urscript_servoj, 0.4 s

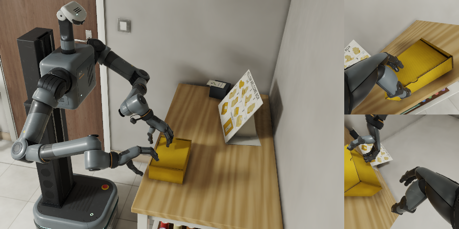R joints -15 43 27 118 98 -45 -61, 538 -400 950, 70 18 -69, 50 57 66, 69, tips 17 4 124, 27 89 125, 6 90 125, -16 90 121. L joints 63 12 -71 94 23 -92 87, 540 -154 886, 5 0 -100, -100 1 -5, 64, tips 16 -8 124, 27 -88 125, 6 -88 125, -16 -87 121. Torso joints 602. Base. Camera 777 -1459 1870, -12 84 -53, 98 18 6
servoj([-0.2641, 0.7484, 0.4704, 2.0604, 1.7137, -0.7915, -1.0712]) # right
rq_move(70) # right
set_thumb([0.017, 0.004, 0.124]) # right
set_index([0.027, 0.089, 0.125]) # right
set_middle([0.006, 0.090, 0.125]) # right
set_ring([-0.016, 0.090, 0.121]) # right
servoj([1.1057, 0.2071, -1.2390, 1.6355, 0.4003, -1.6062, 1.5136]) # left
rq_move(84) # left
set_thumb([0.016, -0.008, 0.124]) # left
set_index([0.027, -0.088, 0.125]) # left
set_middle([0.006, -0.088, 0.125]) # left
set_ring([-0.016, -0.087, 0.121]) # left
set_torso([0.602])
set_base([0.000, 0.000, 0.0000])

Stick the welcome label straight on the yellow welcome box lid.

servoj([-0.3908, 0.9766, 0.3653, 2.2853, 1.2553, -0.8248, -0.3577]) # right
set_thumb([0.017, 0.003, 0.124]) # right
set_index([0.028, 0.090, 0.125]) # right
servoj([1.0601, 0.4046, -1.1267, 1.8920, 0.5240, -1.6497, 1.3525]) # left
rq_move(79) # left
set_thumb([0.016, -0.006, 0.124]) # left
set_index([0.028, -0.088, 0.125]) # left
set_ring([-0.016, -0.089, 0.121]) # left
set_torso([0.603])
set_base([0.000, 0.000, -0.0002])
